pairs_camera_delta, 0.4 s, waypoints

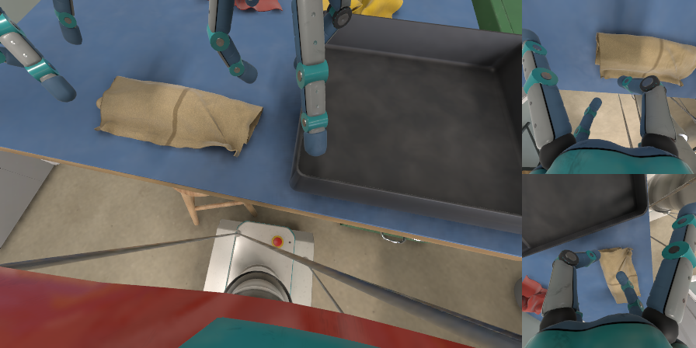R 14 -103 186, 0 37 93, -97 24 -9, 36, tips 0 -25 123, 96 0 109, 0 25 123, -92 0 112. L -223 -134 204, 1 37 93, 79 -58 22, 37, tips 0 25 123, 96 0 109, 0 -25 123, -96 0 109. Base. Head 9 69. Camera 259, 0 -36 -93

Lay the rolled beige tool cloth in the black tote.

R: position x=+0 y=+6 z=+16 rotation rx=-0.3 ry=+0.2 rz=-0.2 grip=-1 thumb thumb_x=+0 thumb_y=+0 thumb_z=+0 index index_x=+0 index_y=+0 index_z=+0 middle middle_x=+0 middle_y=+0 middle_z=+0 ring ring_x=-4 ring_y=+0 ring_z=-3 | L: position x=+1 y=+6 z=+16 rotation rx=-0.2 ry=+0.1 rz=+0.1 grip=+1 thumb thumb_x=+0 thumb_y=+0 thumb_z=+0 index index_x=-1 index_y=+0 index_z=+0 middle middle_x=+0 middle_y=+0 middle_z=+0 ring ring_x=+0 ring_y=+0 ring_z=+0 | base forward=-1 left=+0 turn_left=+0.2 | head pan=+0.0 tilt=-0.1
